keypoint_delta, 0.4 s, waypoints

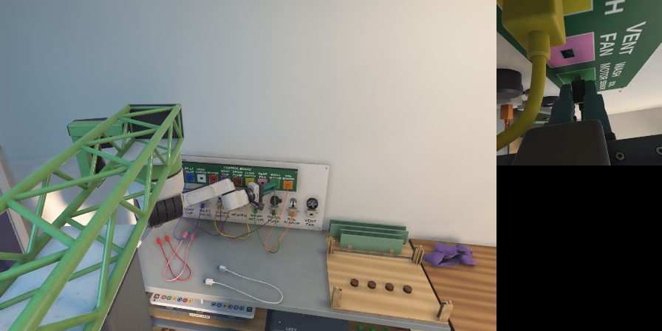R 109 675 1241, 81 0 59, 0 -100 0, 15. Base. Camera 930, 0 42 91, 100 0 0

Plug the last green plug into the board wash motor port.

R503499516498485502498515502 B500500500
